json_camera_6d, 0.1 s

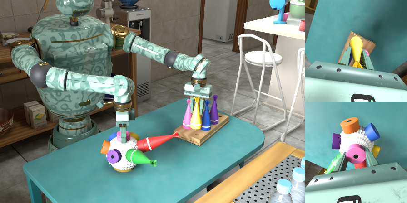R -112 135 1284, 0 90 43, -6 -43 90, 50. L 195 41 1456, -2 93 36, -91 -16 39, 31. Base. Camera 803, 0 -91 -42
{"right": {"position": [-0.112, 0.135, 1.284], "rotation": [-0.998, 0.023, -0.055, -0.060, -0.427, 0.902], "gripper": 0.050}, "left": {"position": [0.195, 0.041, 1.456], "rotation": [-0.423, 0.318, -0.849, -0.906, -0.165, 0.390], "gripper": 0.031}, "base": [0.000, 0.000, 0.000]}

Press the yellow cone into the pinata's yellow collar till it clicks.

{"right": {"position": [-0.112, 0.134, 1.284], "rotation": [-0.998, 0.022, -0.056, -0.060, -0.429, 0.901], "gripper": 0.044}, "left": {"position": [0.177, 0.024, 1.445], "rotation": [-0.418, 0.174, -0.892, -0.905, -0.170, 0.390], "gripper": 0.028}, "base": [0.000, 0.000, 0.000]}
